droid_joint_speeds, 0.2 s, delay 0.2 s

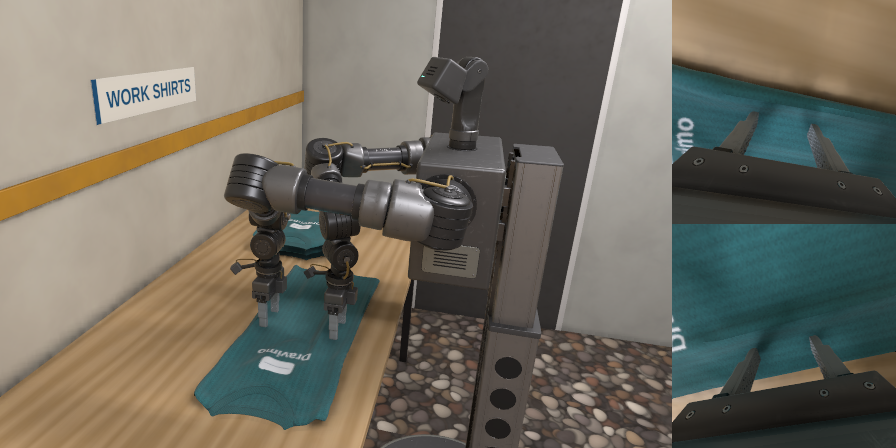R joints 92 -23 -113 103 -66 -3 34, 307 100 28, 0 0 -100, 0 -100 0, 70. L joints 99 8 -126 99 -54 3 -1, 495 100 29, 0 0 -100, 0 -100 0, 69. Torso joints 724. Base. Camera 28 1229 749, 23 -91 -35, -97 -26 3

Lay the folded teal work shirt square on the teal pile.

[-0.02, -0.01, -0.02, -0.03, 0.01, -0.01, -0.02, 0.37, -0.03, 0.00, -0.01, -0.02, 0.01, -0.02, -0.01, 0.37, 0.000, 0.000, 0.000, 0.00]
